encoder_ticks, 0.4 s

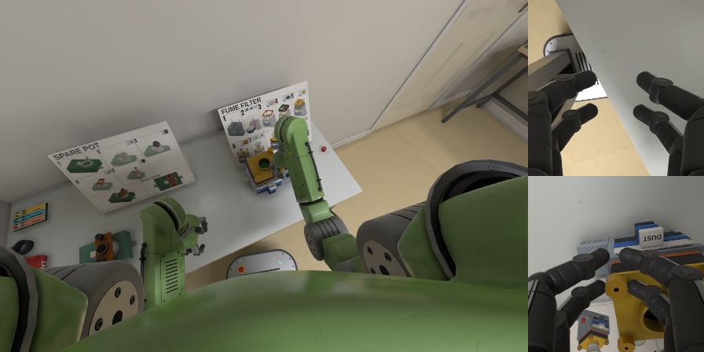R joints -8 -13 40 88 115 154 25, 440 -146 163, 0 0 -100, -14 99 0, 8, tips 18 -13 145, 18 11 145, -18 18 147, -18 -18 147. L joints -4 -66 56 117 128 138 -59, 237 188 180, 0 0 -100, 98 -18 0, 37, tips 19 26 146, 18 -26 147, -18 -26 147, -18 26 147. Torso joints 810. Base. Camera 93 -10 856, 44 -7 -89, -17 -99 0
1956,1903,2501,3047,3355,3799,2328,8,18,-13,145,18,11,145,-18,18,147,-18,-18,147,2008,1302,2687,3378,3501,3614,1374,37,19,26,146,18,-26,147,-18,-26,147,-18,26,147,810,0,0,2048

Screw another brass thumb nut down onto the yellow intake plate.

1934,1921,2493,3042,3356,3803,2968,0,18,-3,141,18,-4,138,-18,-4,138,-18,4,138,2008,1298,2692,3379,3498,3618,1370,37,19,27,146,18,-27,147,-18,-26,146,-18,26,146,808,0,0,2048
